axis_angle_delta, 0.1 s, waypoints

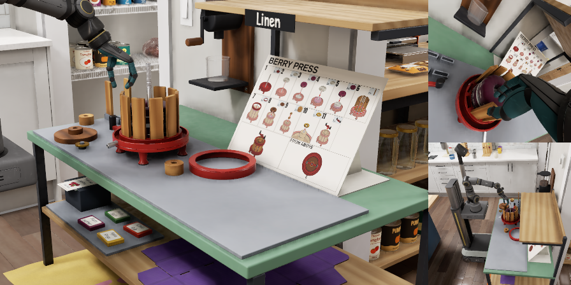R 438 -76 203, -3 2 -100, 81 -58 -4, 22, tips 13 21 105, 18 56 106, 3 56 105. Base. Camera -362 -1557 558, 57 76 -30, 80 -60 0

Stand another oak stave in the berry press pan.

position: 1.5 3.8 0.8; rotation: 0.00 0.00 1.00 3.6; gripper: 2.6; thumb: 0.0 -0.1 0.0; index: 0.0 0.2 0.0; middle: 0.0 0.2 0.0
base: 0.0 0.1 0.0
